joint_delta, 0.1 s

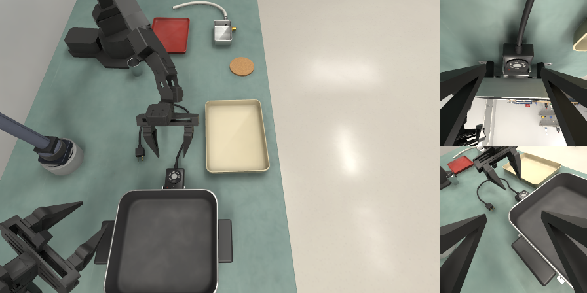R joints 61 -39 149 -1 12 -171, 215 -197 190, 42 74 -53, 83 -55 -12, 66. L joints 52 21 100 50 31 -73, 324 -3 85, 4 -69 -73, 100 4 2, 66. Camera 460 -278 664, -1 46 -89, 100 5 1

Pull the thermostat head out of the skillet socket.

L501512493522502506500
